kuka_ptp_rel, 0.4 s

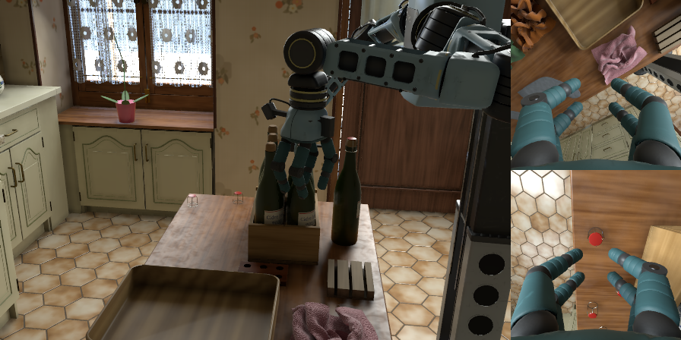R joints 59 65 -108 92 71 -45 -60, 373 -366 99, 1 1 -100, -13 99 1, 32, tips 18 -24 131, 19 24 131, -19 24 131, -19 -24 131. L joints 112 110 -109 127 -95 96 -104, 308 439 393, 0 0 -100, -52 -85 0, 38, tips 19 27 131, 19 -27 131, -19 -27 131, -19 26 131. Torso joints 871. Base. Camera 245 1291 724, 16 -93 -34, -98 -17 1

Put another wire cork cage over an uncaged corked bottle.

R: PTP_REL {A1 -2.00, A2 -2.53, A3 0.07, A4 -3.86, A5 0.53, A6 1.99, A7 -0.78}
R: GRIP(32.2)
L: GRIP(38.2)
